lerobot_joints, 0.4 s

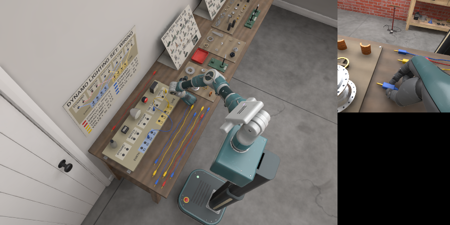R joints 66 42 -116 55 -87 91 35, 410 -435 -14, -8 -47 -88, -99 17 0, 1, tips 15 35 124, 16 58 125, 7 44 66, -10 41 59, -21 40 54. Torso joints 878. Base. Camera 161 444 1482, 21 -41 -89, -87 -49 2
{"j1.pos": 66.0, "j2.pos": 42.0, "j3.pos": -115.7, "j4.pos": 55.0, "j5.pos": -87.0, "j6.pos": 90.8, "j7.pos": 35.3, "grip.pos": 1, "thumb_x.pos": 15.4, "thumb_y.pos": 34.8, "thumb_z.pos": 124.4, "index_x.pos": 15.8, "index_y.pos": 57.6, "index_z.pos": 125.4, "middle_x.pos": 6.6, "middle_y.pos": 44.0, "middle_z.pos": 66.1, "ring_x.pos": -10.0, "ring_y.pos": 40.8, "ring_z.pos": 59.0, "little_x.pos": -21.3, "little_y.pos": 40.0, "little_z.pos": 53.5, "t1.pos": 878.3, "forward.pos": 0.0, "left.pos": 0.0, "turn_left.pos": 0.0}

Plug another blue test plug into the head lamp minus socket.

{"j1.pos": 73.9, "j2.pos": 51.5, "j3.pos": -109.7, "j4.pos": 70.4, "j5.pos": -81.7, "j6.pos": 91.5, "j7.pos": 42.7, "grip.pos": 1, "thumb_x.pos": 16.4, "thumb_y.pos": 42.8, "thumb_z.pos": 122.4, "index_x.pos": 16.5, "index_y.pos": 51.1, "index_z.pos": 123.4, "middle_x.pos": 6.6, "middle_y.pos": 44.0, "middle_z.pos": 64.9, "ring_x.pos": -10.1, "ring_y.pos": 42.2, "ring_z.pos": 57.8, "little_x.pos": -21.3, "little_y.pos": 41.0, "little_z.pos": 52.5, "t1.pos": 878.3, "forward.pos": 0.0, "left.pos": 0.0, "turn_left.pos": 0.0}
